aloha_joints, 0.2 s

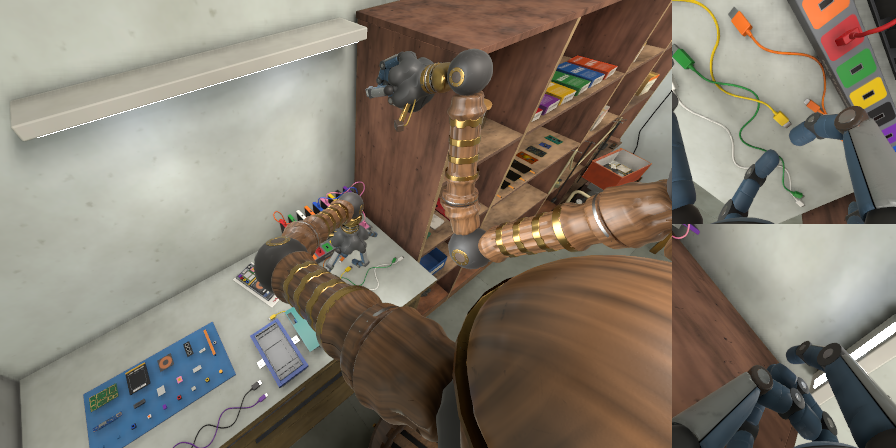R joints -12 31 8 135 -7 -100 -2, 750 -208 640, 91 0 -42, 42 0 91, 0, tips 0 33 117, 17 0 179, 1 -8 152, -17 0 179. L joints 8 63 -105 64 70 -66 -105, 680 -61 62, 0 0 -100, 98 18 0, 25, tips 0 22 163, 146 0 157, 0 -22 162, -146 0 157. Torso joints 641. Base. Camera 138 368 1020, 55 -38 -74, -59 -81 -3
[0.141, 1.107, -1.840, 1.126, 1.229, -1.148, -1.838, 0.13, 0.000, 0.022, 0.163, 0.146, 0.000, 0.157, 0.000, -0.022, 0.162, -0.146, 0.000, 0.157, -0.211, 0.534, 0.141, 2.352, -0.116, -1.738, -0.043, 0.00, 0.000, 0.033, 0.117, 0.017, 0.000, 0.179, 0.001, -0.008, 0.152, -0.017, 0.000, 0.179, 0.641, 0.000, 0.000, 0.000]

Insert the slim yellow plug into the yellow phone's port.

[0.126, 1.084, -1.839, 1.080, 1.225, -1.127, -1.888, 0.13, 0.000, 0.022, 0.163, 0.146, 0.000, 0.157, 0.000, -0.023, 0.163, -0.146, 0.000, 0.157, -0.211, 0.535, 0.141, 2.351, -0.116, -1.738, -0.043, 0.00, 0.000, 0.035, 0.122, 0.018, 0.000, 0.179, 0.000, -0.020, 0.140, -0.017, 0.000, 0.179, 0.641, 0.000, 0.000, 0.000]
